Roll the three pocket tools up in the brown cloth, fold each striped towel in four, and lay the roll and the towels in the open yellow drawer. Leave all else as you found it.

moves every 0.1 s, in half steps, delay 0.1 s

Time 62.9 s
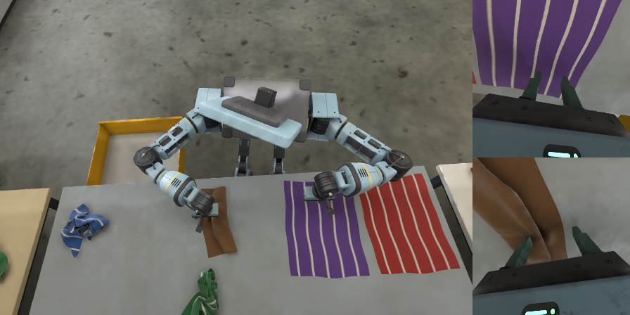C563 R458793323490600499401490492080e399743369 L573776335500600500400500498039e645737358

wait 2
R502492499501498502500
R506486499501494502500
R511486495500494500500
R516492495500496500500
R526496493e519492481
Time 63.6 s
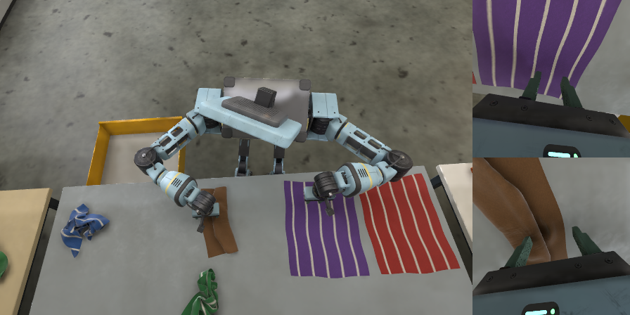C563 R459791322490599499401490489080e401742367 L573776335500600500400500498039e645737358

R537498491e526494474
R537500491e526496477
R531500493
R516504495
R503512498
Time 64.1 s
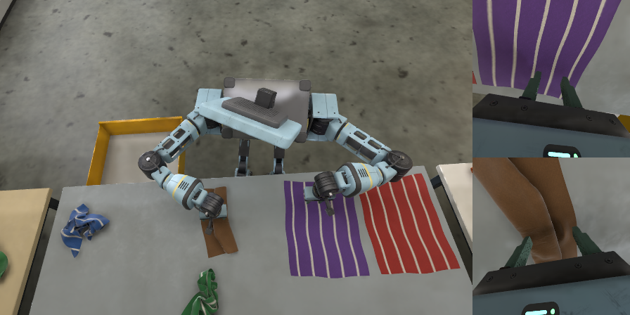C563 R467791321490599499401490488080e406741362 L573775335500600500400500498039e645737358

R499516498
R498518501
R496514500
R493508500
R487506499
